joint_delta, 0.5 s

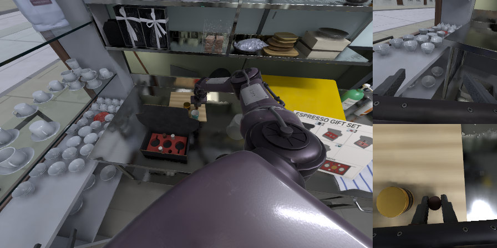R joints 74 56 -112 52 -38 -4 -47, 578 -586 909, 32 -27 -91, -64 -77 0, 22. L joints -40 57 -13 93 21 25 -135, 407 372 909, 90 -33 -29, -35 -94 -4, 110. Torso joints 874. Base. Head -42 52. Camera 111 -51 1578, 45 -41 -79, -67 -74 0

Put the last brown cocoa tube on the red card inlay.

R651601503712366416525491 L497502502504501498502500 T498 B500500500 E500500
